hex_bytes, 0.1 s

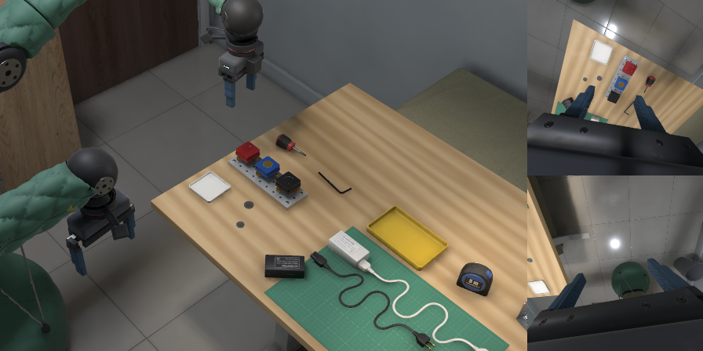R -262 1072 868, 0 100 0, -64 0 -77, 110. L -14 1025 1305, 0 100 0, 56 0 83, 70. Camera 1310, 3 70 71, 100 -4 0

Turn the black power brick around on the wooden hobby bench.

8097F98068008007FF00070D74E86F80E7F97C15D1
